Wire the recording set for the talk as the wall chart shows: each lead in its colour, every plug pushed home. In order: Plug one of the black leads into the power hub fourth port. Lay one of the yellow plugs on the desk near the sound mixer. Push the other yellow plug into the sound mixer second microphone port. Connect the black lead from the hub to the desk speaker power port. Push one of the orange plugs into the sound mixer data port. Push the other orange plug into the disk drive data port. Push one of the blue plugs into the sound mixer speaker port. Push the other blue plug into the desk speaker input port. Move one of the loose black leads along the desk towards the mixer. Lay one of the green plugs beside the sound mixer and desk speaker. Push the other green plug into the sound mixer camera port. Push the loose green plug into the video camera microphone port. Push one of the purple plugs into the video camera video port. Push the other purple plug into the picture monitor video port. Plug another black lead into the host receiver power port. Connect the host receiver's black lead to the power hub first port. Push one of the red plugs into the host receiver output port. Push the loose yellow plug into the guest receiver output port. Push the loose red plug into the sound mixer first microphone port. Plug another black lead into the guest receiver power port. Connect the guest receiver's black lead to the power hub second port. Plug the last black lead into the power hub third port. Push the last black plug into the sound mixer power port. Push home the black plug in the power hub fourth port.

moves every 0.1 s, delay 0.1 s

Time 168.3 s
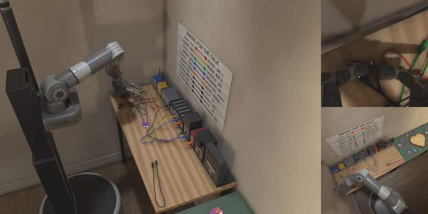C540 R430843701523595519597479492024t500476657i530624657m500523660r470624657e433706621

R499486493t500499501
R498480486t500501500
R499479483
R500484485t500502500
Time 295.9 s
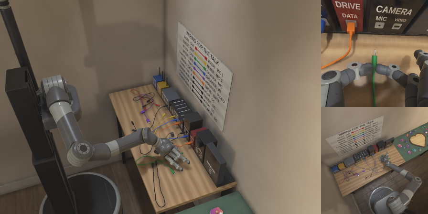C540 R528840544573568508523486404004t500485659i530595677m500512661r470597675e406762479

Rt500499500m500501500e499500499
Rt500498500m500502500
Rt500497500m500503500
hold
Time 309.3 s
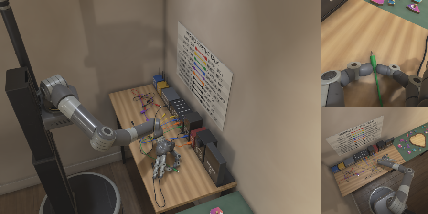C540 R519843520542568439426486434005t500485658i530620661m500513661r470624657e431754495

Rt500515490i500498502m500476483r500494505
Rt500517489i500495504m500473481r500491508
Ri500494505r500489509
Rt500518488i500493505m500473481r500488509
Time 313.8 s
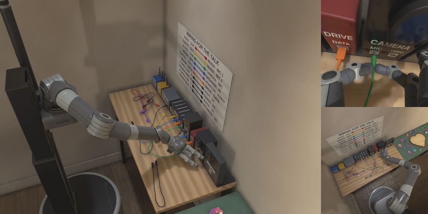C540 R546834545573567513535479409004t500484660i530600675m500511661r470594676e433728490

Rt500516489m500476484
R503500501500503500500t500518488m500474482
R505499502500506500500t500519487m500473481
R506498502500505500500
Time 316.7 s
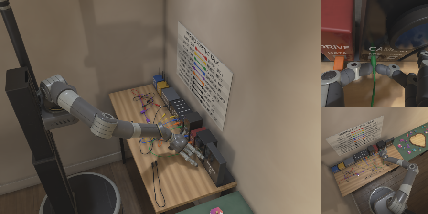C540 R549834547574567504524480405006t500484659i530601674m500513661r470594677e436730493

Ri500511493m500506499r500515492
R499500500t500498499i500520486m500504499r500520489
Ri500514489m500502499r500523485
Ri500508493r500515489
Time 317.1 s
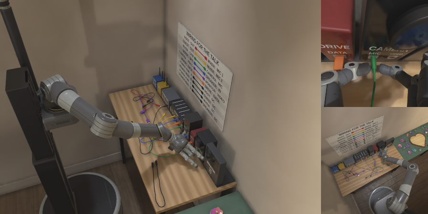C540 R549834547574567504524479405016t500480658i530613666m500518661r470610668e436730493

Ri500505496r500510492
Ri500505496r500506495
Ri500506495r500504497
Ri500505495
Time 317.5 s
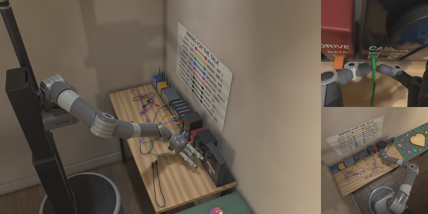C540 R549834547574567504524479405016t500480658i530619662m500518660r470624658e436730493

Ri500506495r500501499
R499498501
R494489502
R487479505r500503497
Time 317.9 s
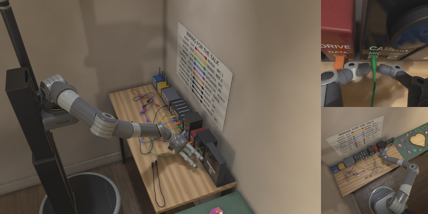C540 R548834547574567505524480405016t500480658i530625657m500518660r470622659e436730493

R475474514500499502500
R465475524499498505500t500498500m500502500
R460479533498498507500e501468503
R458484539498499508500t500498500e506472510
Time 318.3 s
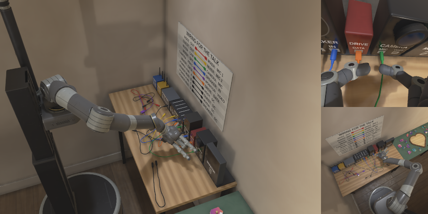C540 R534822556570571505527480406018t500479658i530625657m500520660r470622659e434716491

R457488541498499508500e510475515
R457491542498498508500e512477519
R458494544498498509500e515481523
R458497544498498509500e517483528
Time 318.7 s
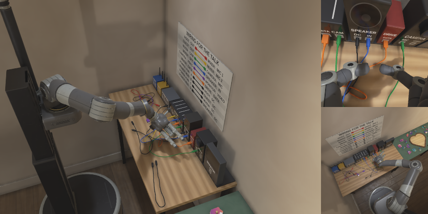C540 R517818572563578505531481407020t500478658i530625657m500520660r470622659e437708495

R459498545498498509500e518486530
R459500546498499509500e519491533
R459501546497499508500e520492536
R459502547497498508500e520494540
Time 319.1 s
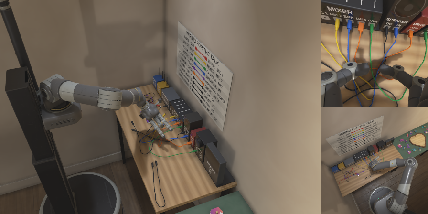C540 R498817592552585504535482408020t500478658i530625657m500520660r470622659e444702508

R460504547497498508500e520497544
R461506547497498509500e518499545
R461508547497498509500e517504548
R463509547497498508500e515507549
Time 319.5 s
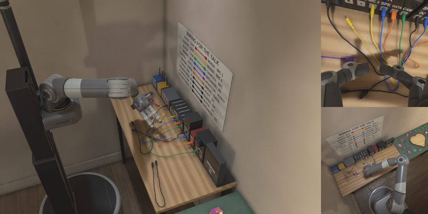C540 R478820614540591501541483410020t500478658i530625657m500520660r470622659e454702532

R464511548498498508500e512509551
R465513547497498508500e509511552
R470516544497498508500e507517548
R476520540498498507500e504520543
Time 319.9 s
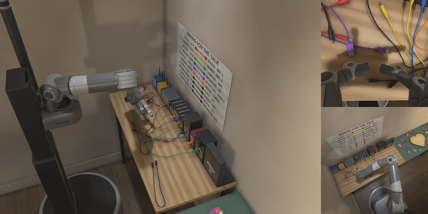C540 R463826635530595497545484412020t500478658i530625657m500520660r470622659e458707555

R487521529499499504500e502521532
R495519518e501519520
R500511508500500501500
R500504502
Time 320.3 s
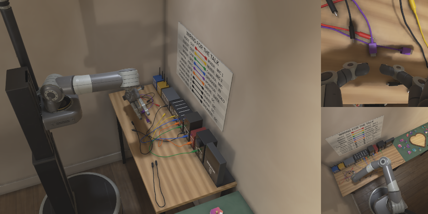C540 R459834644526597496546484413020t500478658i530625657m500520660r470622659e459714565

R500500500
hold
hold
hold
R509505503501499500500t500494500m500506500
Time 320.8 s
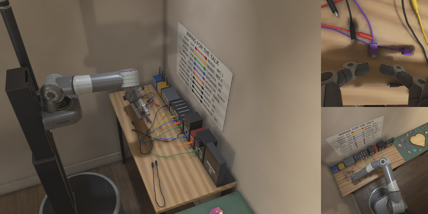C540 R459834644525597496546484413020t500478658i530625657m500520660r470622659e459715565

R516511506501498500500
R516515506e501516501
R512516505500499500500e500517502
R507514503
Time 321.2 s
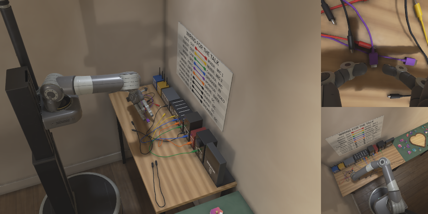C540 R465839647525597497548485414030t500472658i530625657m500526660r470622659e459719565

R502511501
R501505501
hold
R500501500
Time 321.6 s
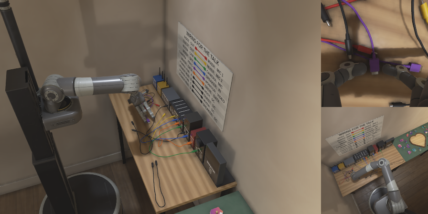C540 R466843647525597497549485414031t500472658i530625657m500526660r470622659e459723567

Rt500505500m500495500r500502498
Rt500506500
Rm500495499
Rm500495499r500503497
Rt500502500m500495500
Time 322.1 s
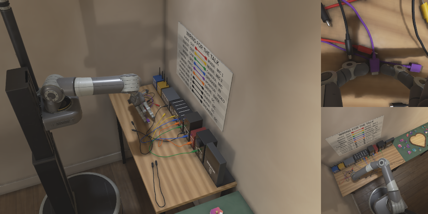C540 R466843647525597497549485414021t500477658i530625657m500521660r470621660e459723566

Rt500502500m500495500
Rt500498500m500500501
Rt500504497i500498502m500491495r500502498
Rt500511494i500495505m500482489r500498501
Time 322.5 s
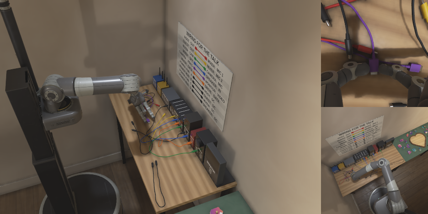C540 R466843647525597497549485414018t500477658i530625657m500519661r470621660e459723566

Rt500516491i500492507m500475484r500495504
Rt500515492i500492507m500478486r500494505
Rt500517492i500492506m500477487r500495504
Ri500492506r500496503
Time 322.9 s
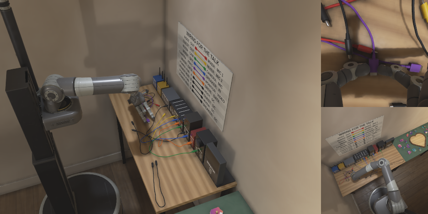C540 R466843647525597497549485414014t500479657i530618663m500516658r470613667e459723567

Ri500493505
Ri500493505m500476485r500497502
R500498500i500496502
R500491500501500499500
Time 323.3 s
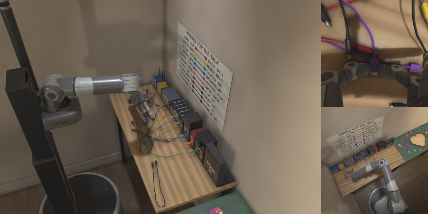C540 R466843647525597497549485414013t500480657i530609670m500516659r470609670e459723567

R500483500501499499500
R500473501501499498500e500482494
R500466503502499498500e499479493
R501461506502499498500t500517490i500507496m500475485r500499501e498474495
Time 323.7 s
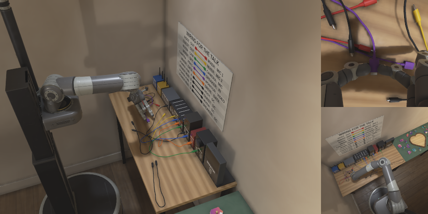C540 R466834648528596500549485414013t500480658i530601675m500516659r470608670e459715564

R500459510502498498500e497473498
R499459516502498497500e497476501
R499462520502499497500
R499464523502499498500
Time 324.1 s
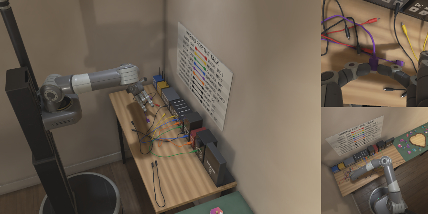C540 R466818652531595503551486415012t500480658i530606672m500515659r470606672e458707563

R499464525502498498500e495481511
R498465526503498497500e495485511
R497466526503499497500e493483515
R494465525502499497500e492481516
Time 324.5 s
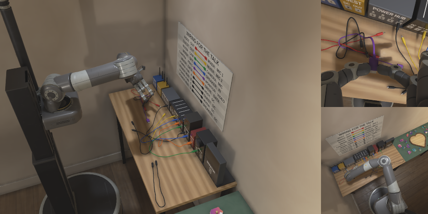C540 R465800664535593508552488416012t500480658i530607671m500515659r470606672e455696570

R491464524501499496500e491480517
R487465522500499496500
R484465520500500496500
R481465519500501495500e484475520
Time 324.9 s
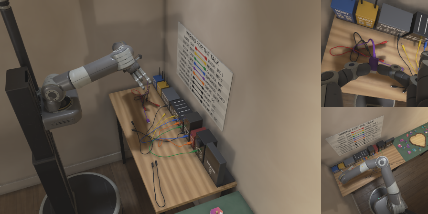C540 R462786674539591510553486416012t500480658i530607671m500515659r470606672e451689576

R478465516499501495500e483476520
R478464511498500494500e481473518
R480462507498500494500e479471514
R484460503498501494500e478471509
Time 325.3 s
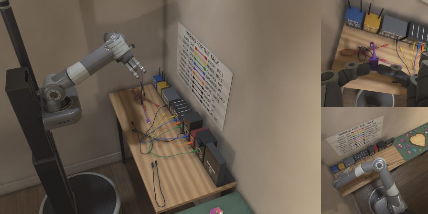C540 R451768681548587508551480416012t500480659i530607671m500515659r470605672e441674585

R489458499498501494500e479471504
R494458493497501494500e480472497
R498459489497501494500e481473492
R502459486498501495500e482475487
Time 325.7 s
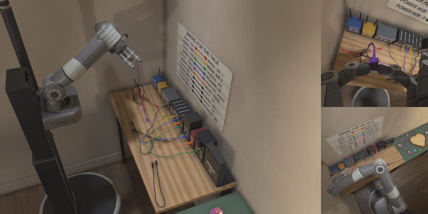C540 R447750679556583505547473416012t500480659i530607671m500515659r470605672e432661584

R505459484498501495500t500518488m500476486r500502498e483476484
R506461483497500495500e483478484
R507461483497500495500e483479484
R508461484497501495500e483481484
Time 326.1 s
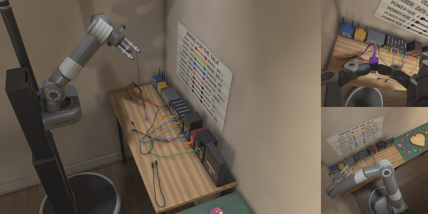C540 R449732672562578503545467417012t500480659i530607671m500515660r470603674e425651576

R508460484497501494500e483482485
R508460485498500494500e483484485
R508460485498500495500e483485485
R508460486497501495500e484486487
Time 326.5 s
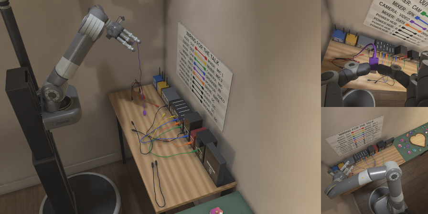C540 R452716666568574500542462418012t500480659i530607671m500515660r470602674e420645570

R509460487497501495500e484488488
R509460487497500495500e485489488
R509460487497500495500e486491488
R509460487497500495500e487492490
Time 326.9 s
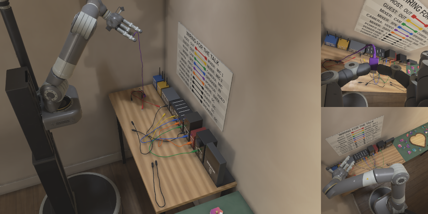C540 R457696659573568498539455420012t500480659i530607671m500515660r470601674e411639562

R509460488498501495500e488493491
R509462488498501495500e489493492
R508466489497500495500e491495493
R506473491498500496500e493496495
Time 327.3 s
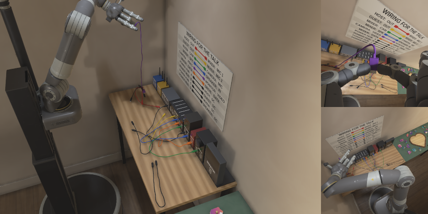C540 R461678654578563495536450421012t500480659i530607671m500515660r470601674e407636558

R504480494499500497500e495498497
R503490497
R501497499
hold
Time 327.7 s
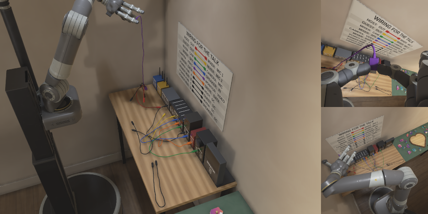C540 R462671652580560495535447422012t500480659i530607671m500515660r470601674e406636557

hold
hold
hold
hold
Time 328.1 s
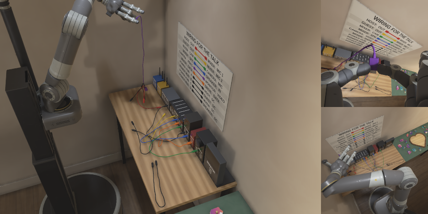C540 R463671652580560494534447422012t500480659i530607671m500515660r470601674e406636557

hold
hold
hold
hold
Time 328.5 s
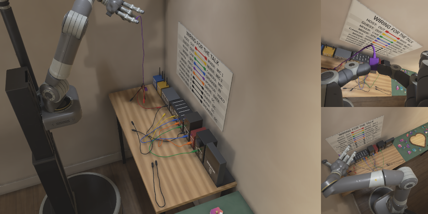C540 R463671652580560494534447422012t500480659i530607671m500515660r470601674e406636557

hold
hold
hold
hold
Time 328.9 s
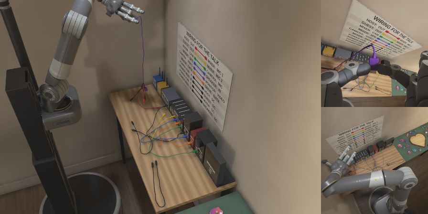C540 R463671652580560494534447422012t500480659i530607671m500515660r470601674e406636557

hold
hold
hold
hold
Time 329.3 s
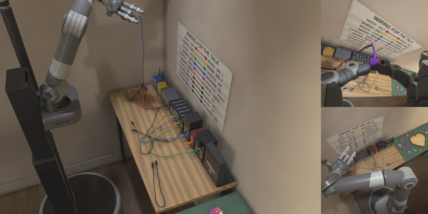C540 R463671652580560494534447422012t500480659i530607671m500515660r470601674e406636557

hold
hold
Rt500518487m500477487
hold
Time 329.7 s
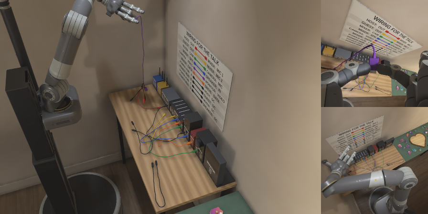C540 R463671652580560494534447422012t500480659i530607671m500515660r470601674e406636557

hold
hold
hold
hold
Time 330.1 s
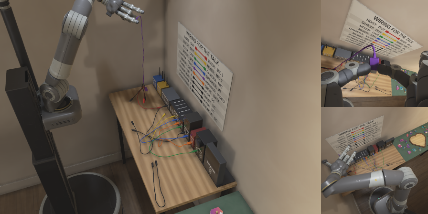C540 R463671652580560494534447422012t500480658i530607671m500516660r470601674e406636557

hold
hold
hold
R497519494
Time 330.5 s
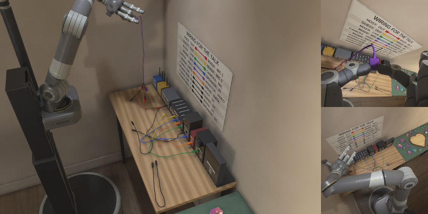C540 R463671652580560494534447422012t500480658i530607671m500516660r470601674e406636557

R494539487e505502488
R494549484e508504487
R494553484m500476485e508505490
R493551485e507505493
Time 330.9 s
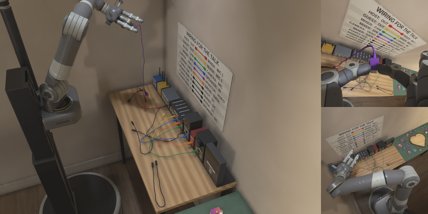C540 R461685647580560495534447422012t500481658i530607671m500516661r470601674e408637553

R493538486e505503493
R498491487e498500486
R502455489e494499483
R502490493e500501493
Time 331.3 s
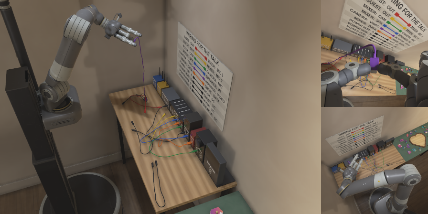C540 R459694641580559495534447422012t500481658i530607671m500516661r470601674e409638546

R502536497e507503505
R503508498e501501498
R503453494e493498487
R500432491e490496489
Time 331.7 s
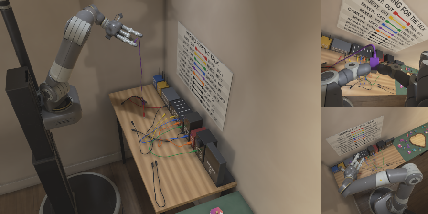C540 R460697640580560494534447422012t500481658i530607671m500516661r470601674e410639545

R500442495e490495497
R501467502e493496501
hold
hold
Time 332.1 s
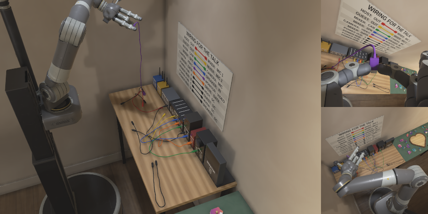C540 R460674637580560495535448422012t500481658i530607671m500516661r470601674e407637542

hold
hold
hold
hold
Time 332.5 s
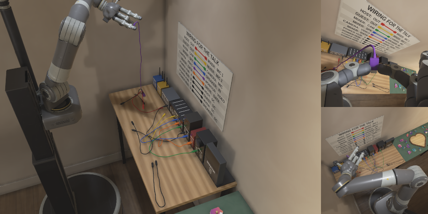C540 R460674637580560494534447422012t500481658i530607671m500516661r470601674e406637543

R500500500
hold
hold
hold
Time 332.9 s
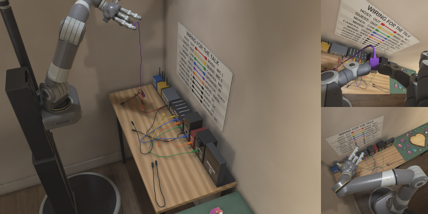C540 R460674638580560494534447422012t500481658i530607671m500516661r470601674e406637543

hold
hold
hold
hold
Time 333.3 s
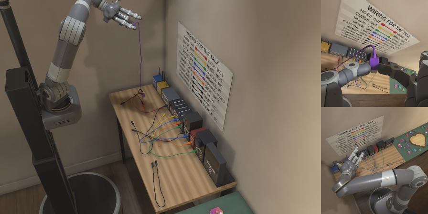C540 R460674638580560494534447422012t500481658i530607671m500516661r470601674e406637543

R501516503505506502500
R501532507511512504500
R501538511513514504500e493495516
R501530510515515504500e494496516
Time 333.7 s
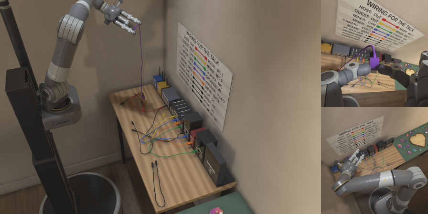C540 R460681639577563492528455415012t500481658i530607671m500516661r470601674e404635546

R502489509516516503500e486493514
R501457509516515503500
R499495510516515502500
R501542510515516499500e495498516
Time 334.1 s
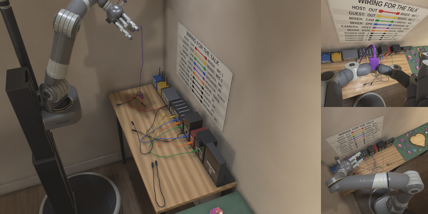C540 R461679643572569489508477403012t500481658i530607671m500516661r470601674e398632553

R504512511514516497500e491497516
R503466511514516497500e483494516
R499494508514516496500e492498517
R501539509513516494500e508504519
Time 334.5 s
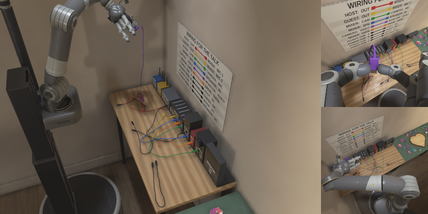C540 R462681648570570487482500402012t500481658i530607671m500516661r470601674e392630560

R506512512512517493500e505504520
R505465512511517492500e499502521
R499486508510517492500
R500529507508515492500
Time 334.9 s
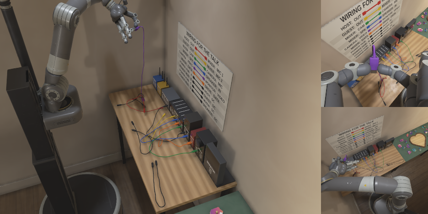C540 R464681653573566481458521412012t500481658i530607671m500516661r470601674e393631569

R505505510506514492500
R504454509506512493500e499504518
R497438503504506496500t500517488m500475484e497501511
R498450498
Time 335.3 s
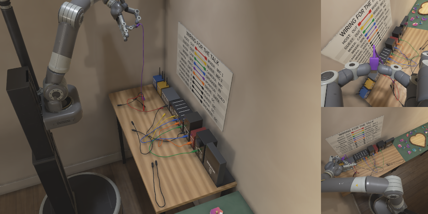C540 R464677657575560471443536426012t500481658i530607671m500516661r470601674e396634578

R502465499
R502476501
R500487500
hold
